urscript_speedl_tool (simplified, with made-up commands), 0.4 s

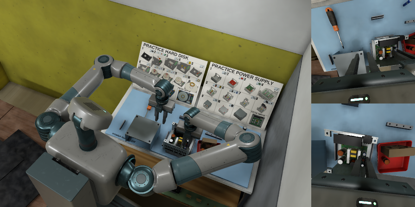R 221 1433 874, 0 100 0, 92 0 -39, 17. L 77 1354 976, 0 100 0, 92 0 -40, 32. Base. Camera 1496, 3 78 63, 100 -4 0

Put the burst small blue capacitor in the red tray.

right: speedl(in_tool([0.000, 0.001, -0.010, -0.01, 0.01, 0.00]), a=5)
right: rq_move(240)
left: speedl(in_tool([0.000, 0.000, 0.000, 0.00, 0.00, 0.00]), a=5)
left: rq_move(192)
set_base([0.000, 0.000, 0.000])
